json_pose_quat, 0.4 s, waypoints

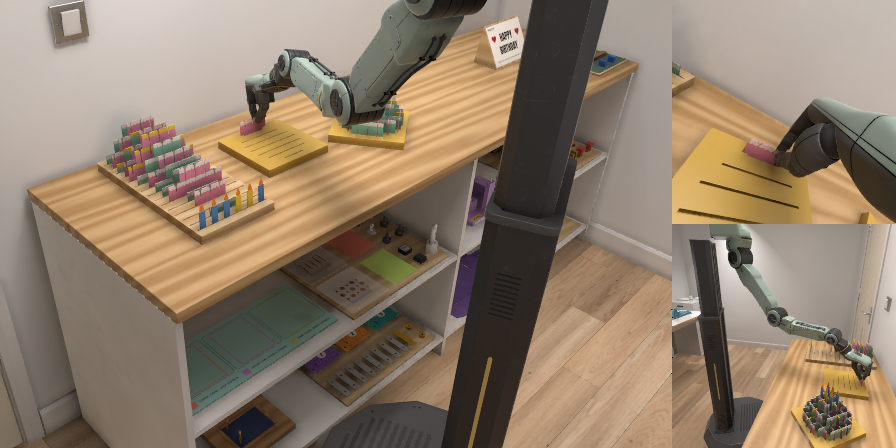R 669 -480 68, 16 -9 -98, 82 -54 18, 0, tips 19 48 148, 22 63 150, 8 54 76, -14 51 68. Base. Camera -168 1098 914, 29 -78 -56, -93 -37 4
{"arm": {"position": [0.669, -0.480, 0.068], "rotation": [0.077, 0.876, 0.473, 0.048], "gripper": 0.000, "thumb": [0.019, 0.048, 0.148], "index": [0.022, 0.063, 0.150], "middle": [0.008, 0.054, 0.076], "ring": [-0.014, 0.051, 0.068]}, "base": [0.000, 0.000, 0.000]}

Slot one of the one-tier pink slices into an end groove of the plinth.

{"arm": {"position": [0.668, -0.482, 0.063], "rotation": [0.072, 0.877, 0.472, 0.056], "gripper": 0.001, "thumb": [0.021, 0.061, 0.143], "index": [0.025, 0.049, 0.144]}}
